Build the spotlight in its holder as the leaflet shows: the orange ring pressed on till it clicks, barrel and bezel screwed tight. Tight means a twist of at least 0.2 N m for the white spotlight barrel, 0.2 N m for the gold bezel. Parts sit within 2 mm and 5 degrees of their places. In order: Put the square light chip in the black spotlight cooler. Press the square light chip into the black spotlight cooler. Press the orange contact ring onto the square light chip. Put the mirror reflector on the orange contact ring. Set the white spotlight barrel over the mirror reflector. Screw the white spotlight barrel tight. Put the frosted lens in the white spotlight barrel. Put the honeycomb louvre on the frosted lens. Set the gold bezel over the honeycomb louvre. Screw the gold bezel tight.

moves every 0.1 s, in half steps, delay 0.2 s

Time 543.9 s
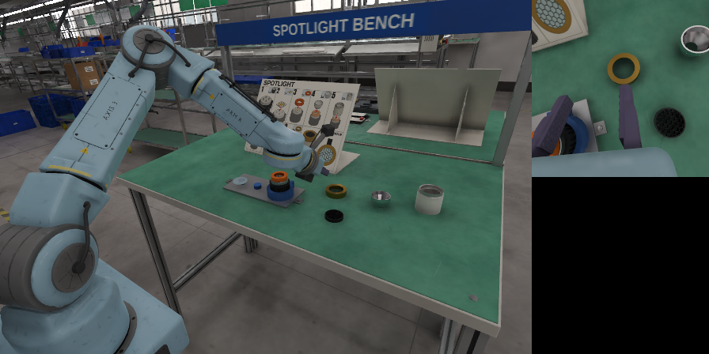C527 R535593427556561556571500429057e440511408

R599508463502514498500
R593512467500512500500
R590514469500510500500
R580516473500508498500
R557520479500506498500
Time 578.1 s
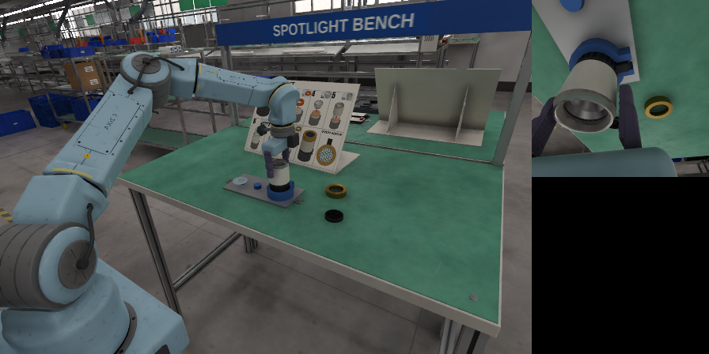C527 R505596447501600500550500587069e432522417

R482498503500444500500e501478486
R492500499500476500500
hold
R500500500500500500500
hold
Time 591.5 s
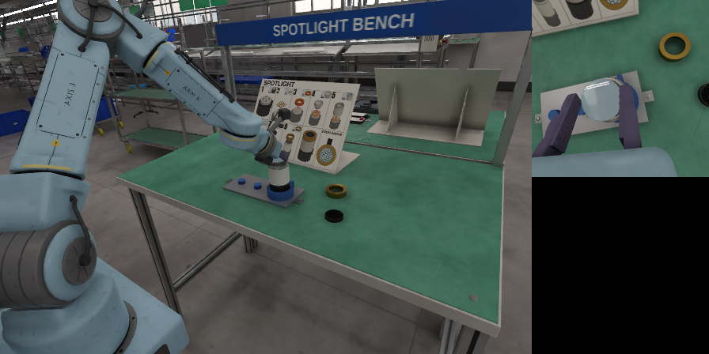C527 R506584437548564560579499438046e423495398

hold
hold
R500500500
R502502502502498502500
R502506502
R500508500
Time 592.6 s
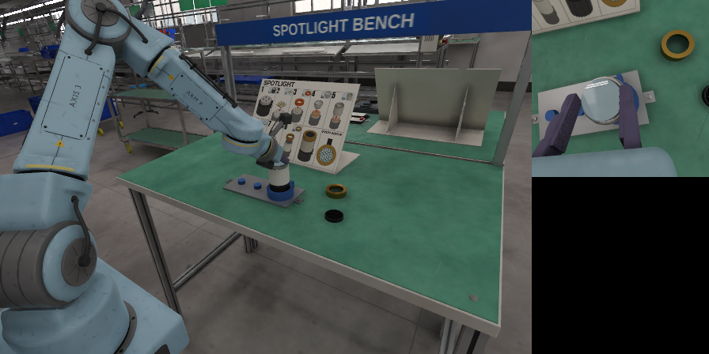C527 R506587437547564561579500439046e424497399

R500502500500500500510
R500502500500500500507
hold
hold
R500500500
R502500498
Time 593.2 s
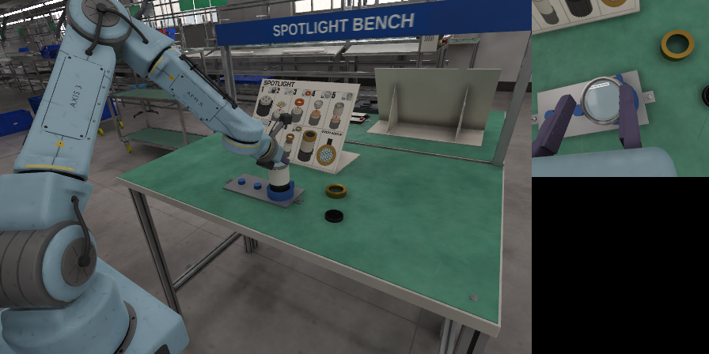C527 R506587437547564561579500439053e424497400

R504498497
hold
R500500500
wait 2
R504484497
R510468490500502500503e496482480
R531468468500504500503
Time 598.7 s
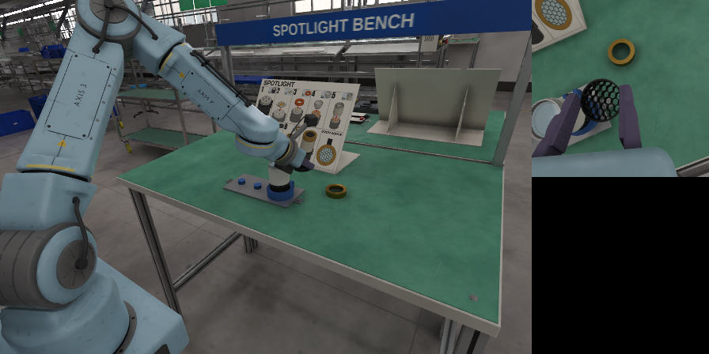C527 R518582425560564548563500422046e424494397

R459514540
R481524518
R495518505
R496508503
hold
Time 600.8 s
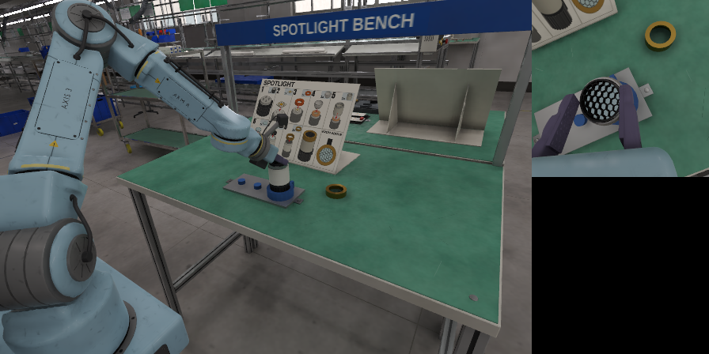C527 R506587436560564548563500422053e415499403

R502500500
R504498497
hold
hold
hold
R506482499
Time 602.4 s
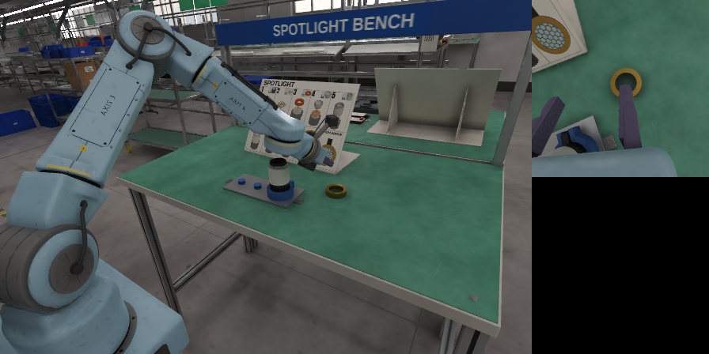C527 R541592433560562550564500423068e448511405

R518540497
R504520499
R502510502
hold
hold
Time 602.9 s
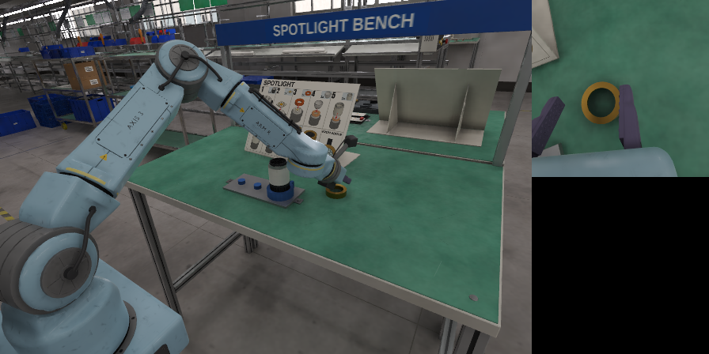C527 R548603432560561551565499424068e454519408

hold
R498512500
R498526502
R498536502500498502500
R498540502
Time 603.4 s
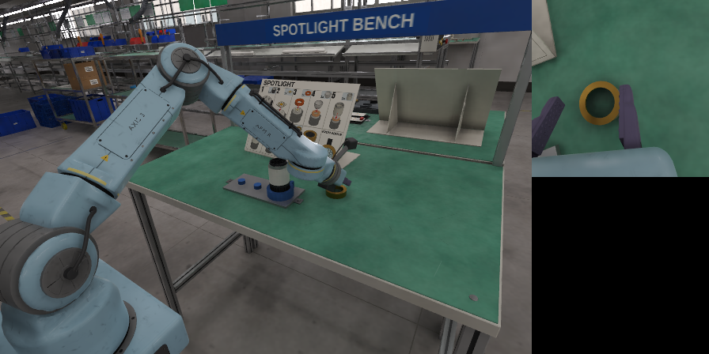C527 R548606432560561551565500424068e455522409

R500536500
R498526500500500500495
R496512503
R497502505
R497500505
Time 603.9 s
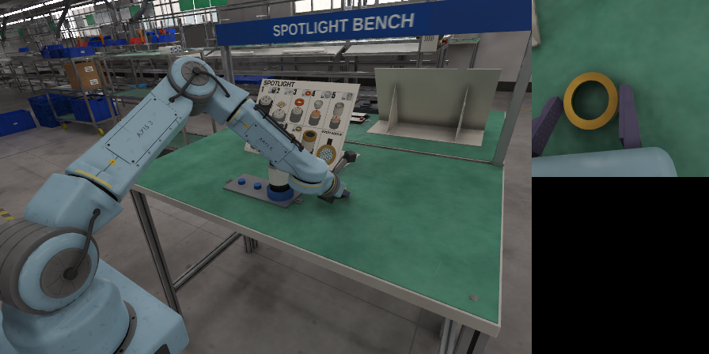C527 R548614433559562551565500424066e457527411

hold
hold
R500500500500500500491
hold
hold
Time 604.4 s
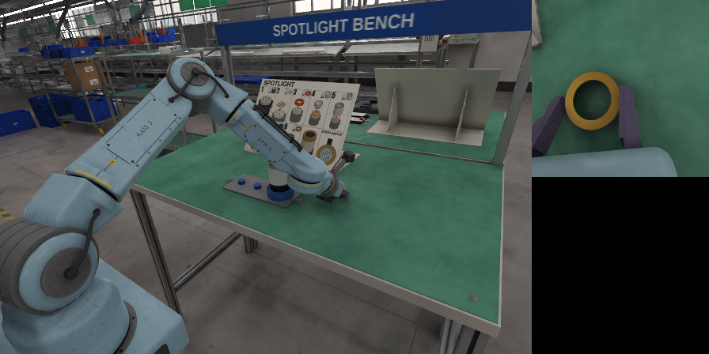C527 R547614433559562551565500424063e456528412

hold
hold
hold
R500500500500500500490
hold
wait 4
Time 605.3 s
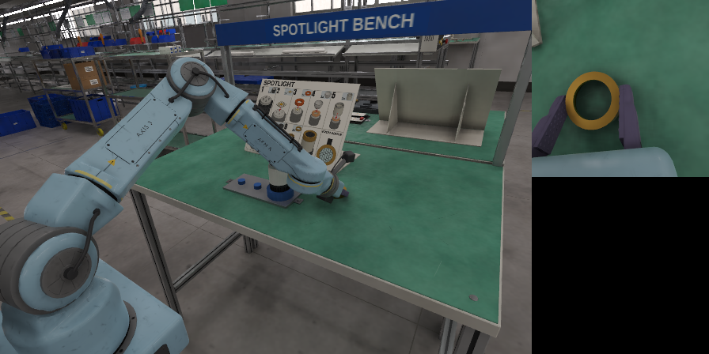C527 R547614433559562551565500424059e456528412

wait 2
R500480500
R498458500500498500500
R488434500500496500500
R476420500500494500500
R460414503500492500500
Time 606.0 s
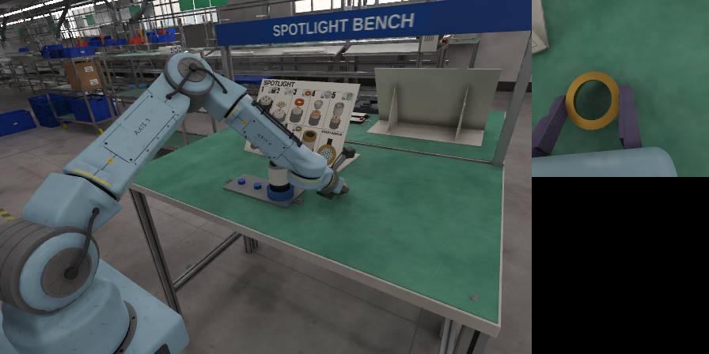C527 R547609434559562552566500425059e455524410

R446418504500490500500
R432424504500490500500
R421434504500490500500
R414448506500490500500
R408460507498490502500
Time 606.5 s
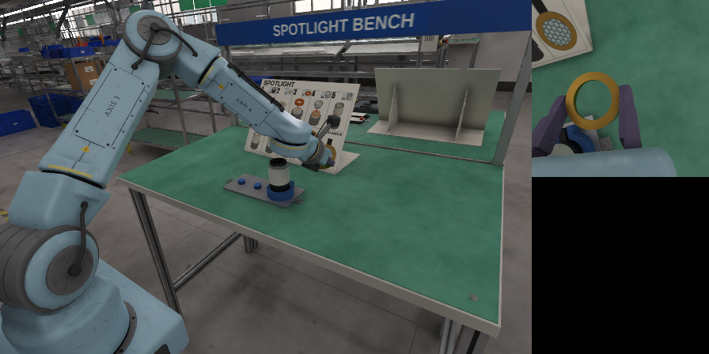C527 R533585434555561557572500431059e440500399

R408482507498490502500
R418502505500492500500
R446518506500494500500e463504511
R476526502e484516521
R494520501e497514515
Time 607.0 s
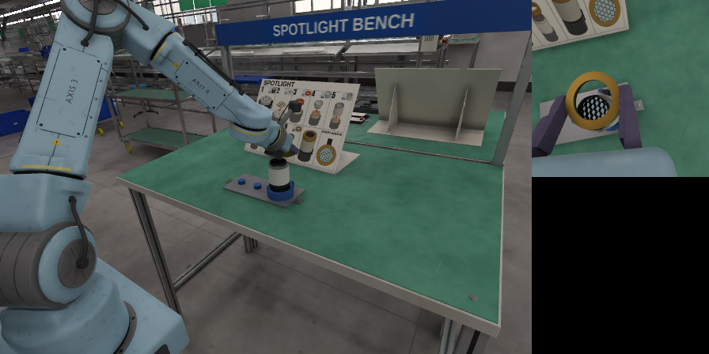C527 R511579435549562561578500437059e426492394

R498508500e501506506
Re500502502
R500502500
hold
hold
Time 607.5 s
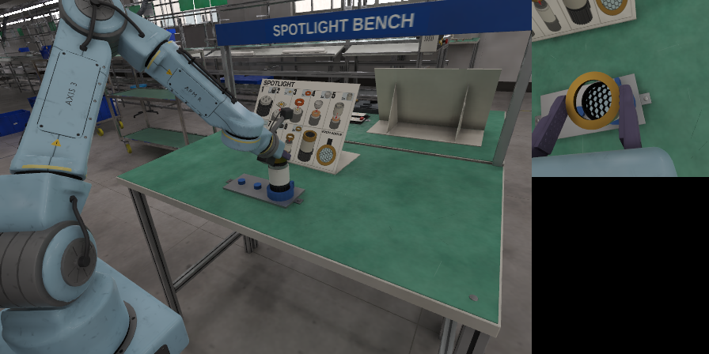C527 R507583436549562562579500438059e424494397

hold
R500502500
R500504500502500500500
R500508500
R500510500
R500510502
R500510502
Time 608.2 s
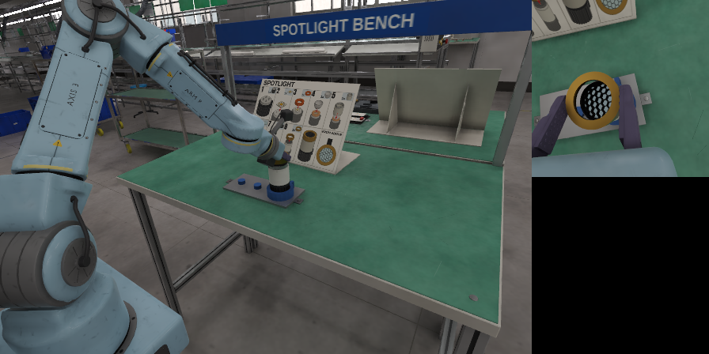C527 R507584436549562562578500438059e425496398

R500510500
R500510500
R500506500
hold
hold
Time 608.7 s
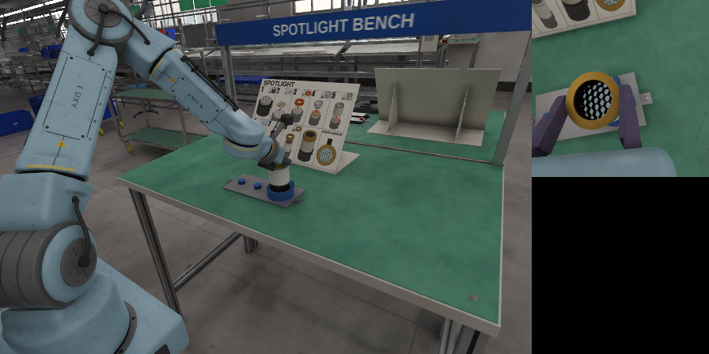C527 R508587436549562562579500438059e425497400

R500500500500500500511
hold
hold
hold
R502500500
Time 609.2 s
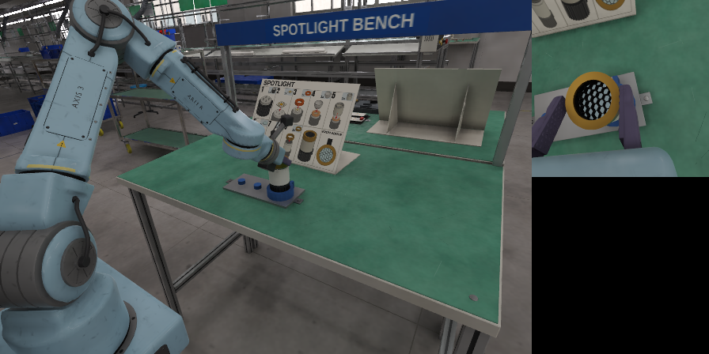C527 R507587436549561562579500438068e425498400

R504498497
R503498495
hold
R502500500
hold
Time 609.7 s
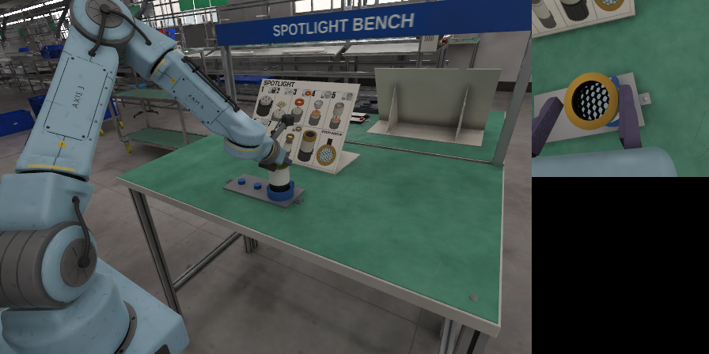C527 R508587435549561562579500438070e426497400

hold
R503502506491482506500
R506502509482466511500
R510502508478462512500
R504502511477460510500
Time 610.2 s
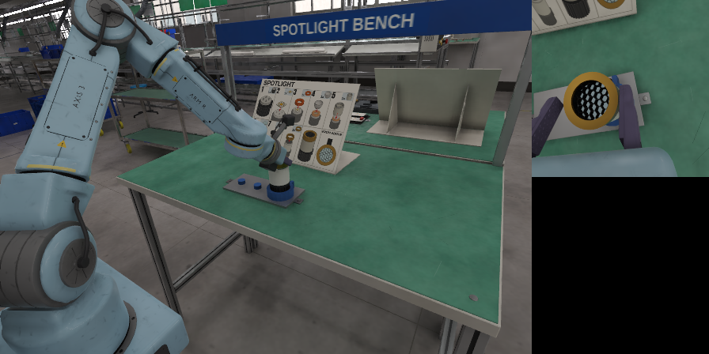C527 R508587436544564563582500443070e428497399

R504502511477462508500
R504502509477460508500
R501502516471446507500
R499504518462432505500e530538529
R497506519457426500500
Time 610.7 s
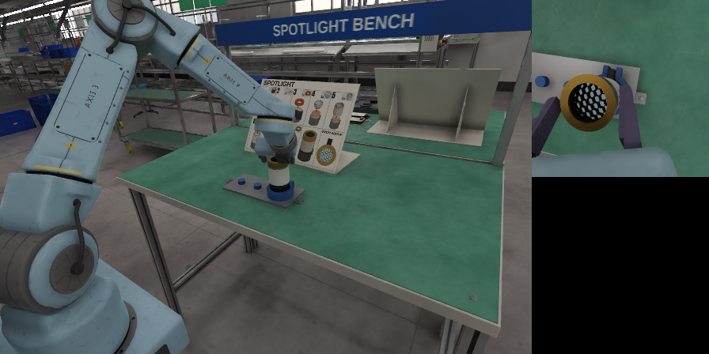C527 R510587439515580559597499477070e439496395

R493506520460424493500
R491504520465424488500
R489502518469424485500
R485502517474422482500
R484502515480424481500
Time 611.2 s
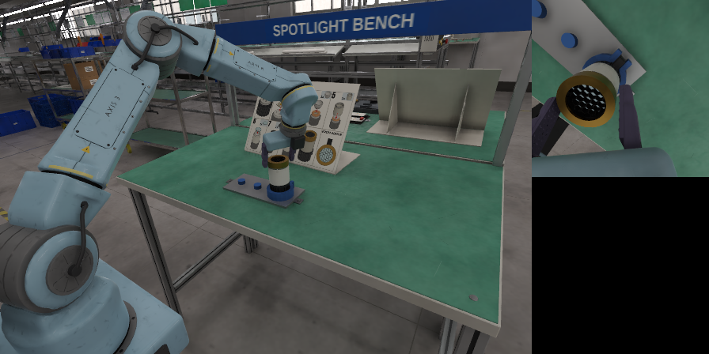C527 R509588444488596526590499544070e445507403

R482500513484426481500
R480500512489426482500
R483500507494438487500
R487500505499452492500e478498504
R492502501499472496500
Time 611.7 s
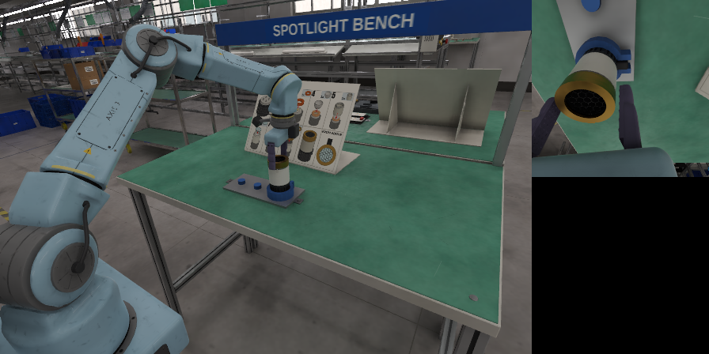C527 R504589448497600501536500593070e439511409

R496500501
hold
R500500500
R500500500500500500490
R499502494
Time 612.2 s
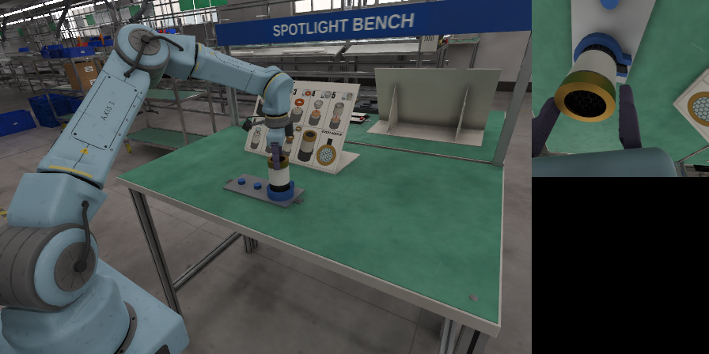C527 R502589448501600500514500599070e436511409

R498502488500500500484
hold
R500500498
hold
R502500498500504502500
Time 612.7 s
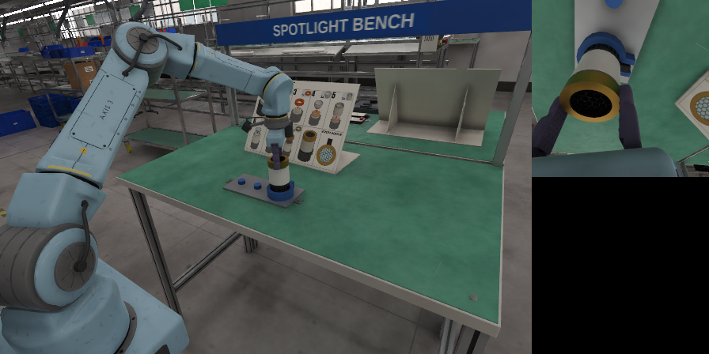C527 R502589447501600500514500599060e435510409

R506500497500522500490
R511500496500544500500
R517500493498570500500
R520500488500590500500
R519500484500598500500
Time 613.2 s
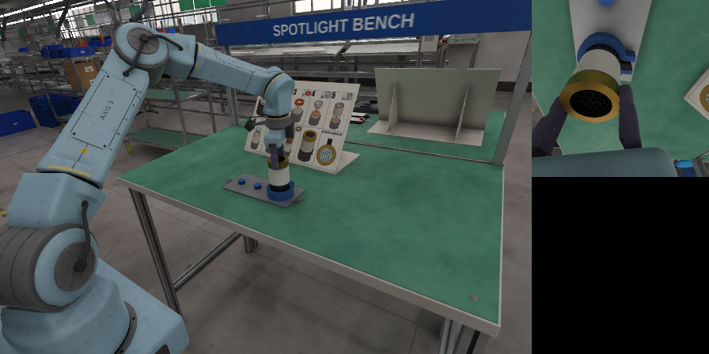C527 R503589447500600501530499595059e436510409

R517500481500600500500
R512500477500600500500
R508500476500600500500
R504500475500602500500
R499500474500602500500e485504509
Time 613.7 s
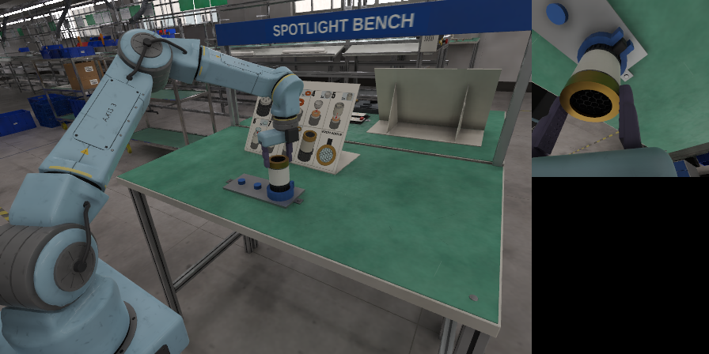C527 R508589442500600500594500535059e437513410

R493500475500600500500
R490500477500600498500
R484500481500600498500
R481500483500602500500
R479500488500600500500
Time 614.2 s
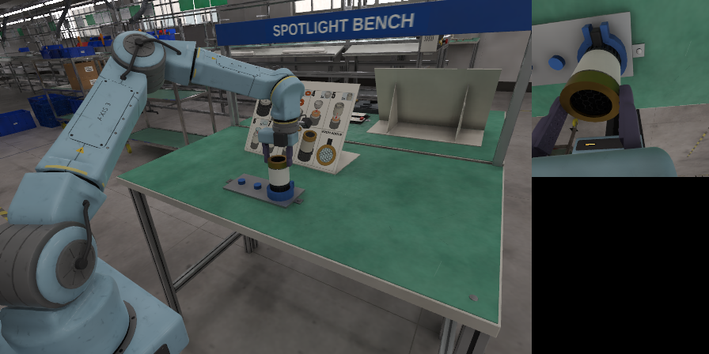C527 R507589435500600500582500443059e433513412

R476500492500600500500
R475500496500600500500e469506508
R476500500500598500500
R477500506500596498500
R479500510500596500500
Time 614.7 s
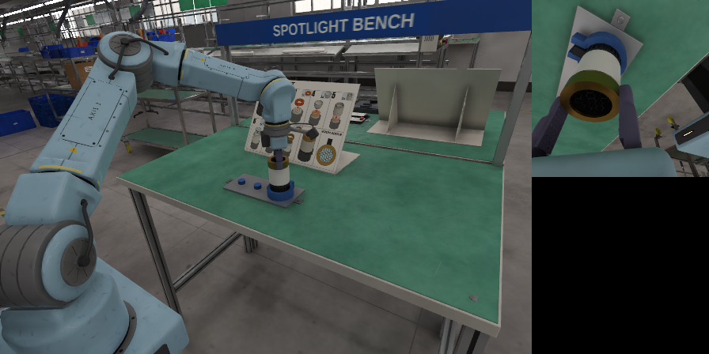C527 R500589432499600500492500400059e424514414

R480500514500594500500e476516513
R483500515500592498500e474520515
R487500517500584498500e481514510
R493500516502568500500e491508506
R496500511500546500500
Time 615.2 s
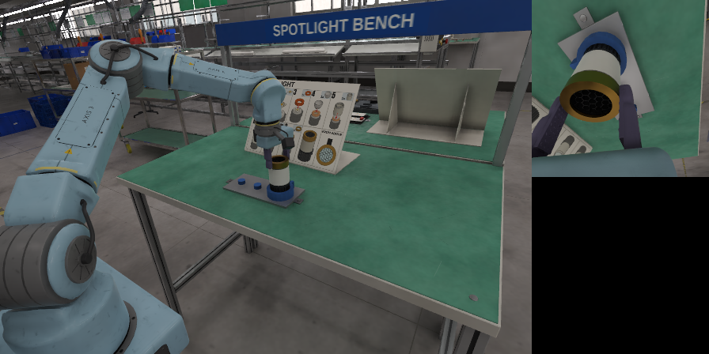C527 R495589435500600500422500437059e419517416

R499500504500520500500
hold
R500500500
hold
R500500500500502500511
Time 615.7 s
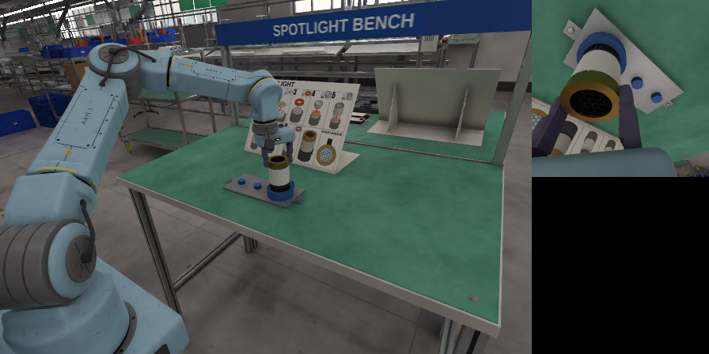C527 R494589437499600500405499468059e418518417

hold
hold
hold
R499500496500486500500
R498500488500460500500
R503500481500436500500e507474482
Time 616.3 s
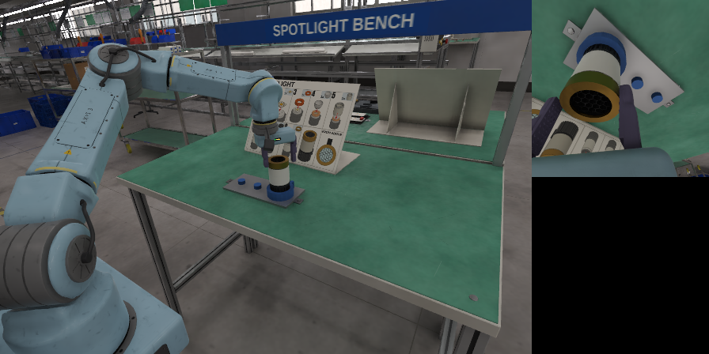C527 R494589437499600500405499469070e418518417

R510500478500420500500e522462474
R518500476500412500500e526470477
R521500482500406500500e526484485
R524500487500406500500e527490491
R529500493500402500500e531494492
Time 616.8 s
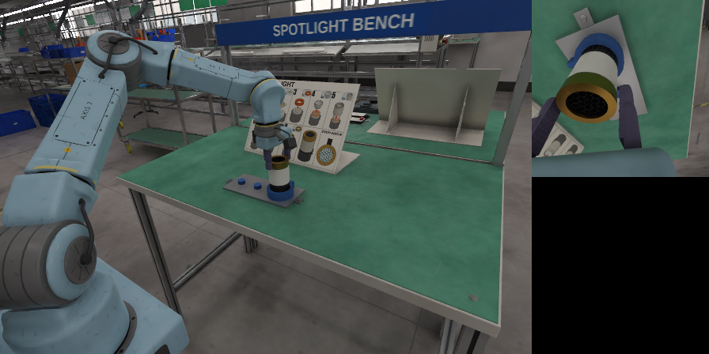C527 R496589432500600500447500415070e423511412

R532500498500400500500
R531500504500400500500
R528500509500398500500
R527500515500394500500
R524500522500392500500
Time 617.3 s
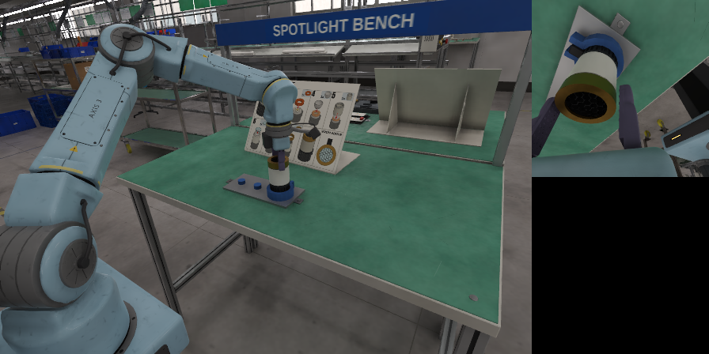C527 R504589432500600500538500408070e432510409

R521500527500390500500
R514500530500390502500e524508500
R508500533498390502500e518508501
R500502535500390500500
R494500532500390500500
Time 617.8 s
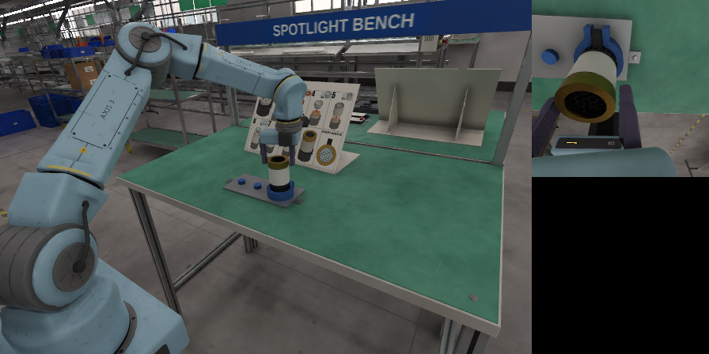C527 R510589438500600500599500487070e439511408

R487498529500392500500
R481500528500390500500
R476500523500390500500
R475500517500400500500
R477500508500422500500
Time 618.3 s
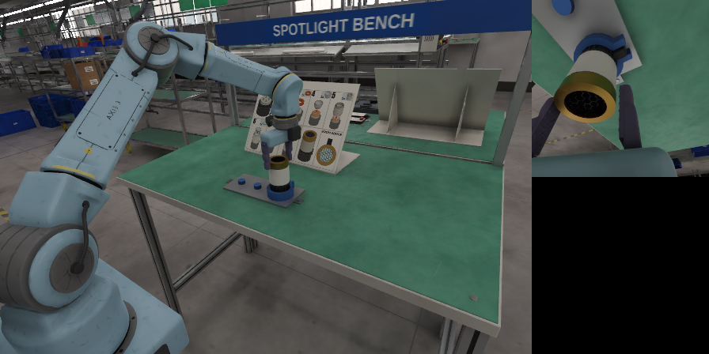C527 R506589447500600500560500580070e441509406

R485500505500450500500
R494500501500478500500
hold
hold
hold
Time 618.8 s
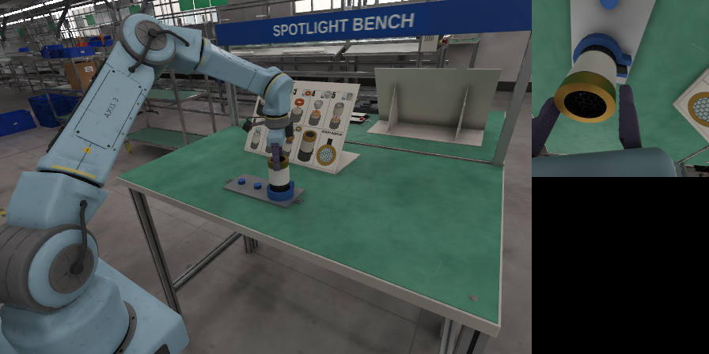C527 R502589448500600501513499599070e440507405

R499500494498502500490
R498500490498502500483
R499500492500500500500
hold
hold
R500500500500504500500
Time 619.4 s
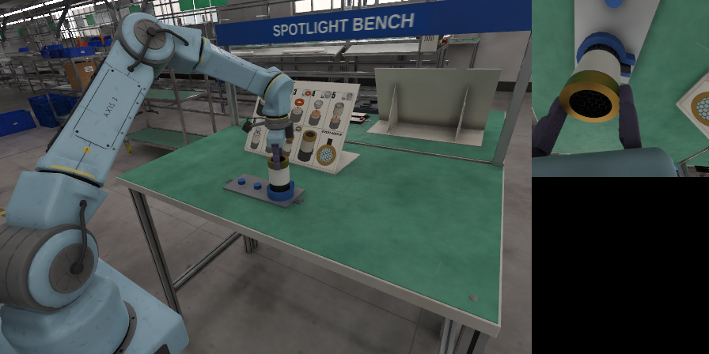C527 R502589447500600500514500599059e440506404

R506500499500524500490
R511500496500548500500
R517500493500572500500
R520500488500590500500
R519500482500598500500
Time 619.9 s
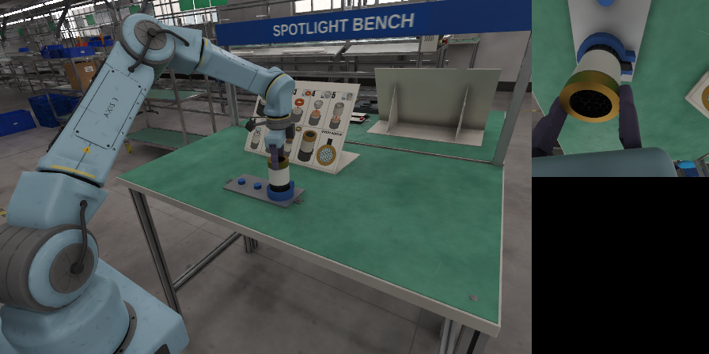C527 R503589447500600500532500595059e440507405

R517500481500600498500
R512500477500602498500
R508500476500600500500
R504500475500600500500
R498500476500600498500e479506510
